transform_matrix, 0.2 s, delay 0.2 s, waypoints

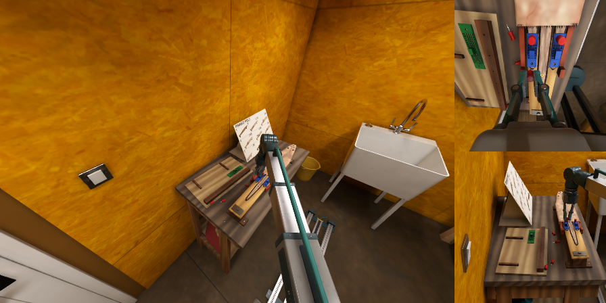R 617 493 136, -5 6 -100, 3 -100 -7, 11. Base. Camera 20 226 788, 60 51 -62, 65 -76 0
matrix: 0.999 0.025 -0.046 0.617 0.028 -0.997 0.065 0.493 -0.044 -0.066 -0.997 0.136; gripper: 0.011
base: 0.000 0.000 0.000

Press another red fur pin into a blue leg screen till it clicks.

matrix: 0.988 -0.156 -0.007 0.618 -0.156 -0.988 0.005 0.493 -0.008 -0.004 -1.000 0.129; gripper: 0.000
base: -0.001 0.000 0.000
